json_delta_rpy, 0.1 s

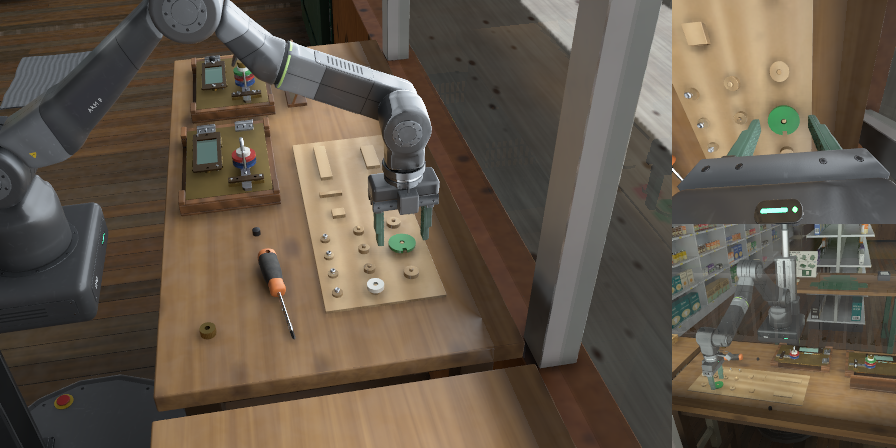R 716 -127 31, 0 1 -100, 100 0 0, 68. Base. Camera 480 -1080 815, 10 79 -61, 99 -16 -4

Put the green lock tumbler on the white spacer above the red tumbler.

{"arm": {"position": {"x": 0.0, "y": -0.1, "z": -2.4}, "grip": 0.57}}
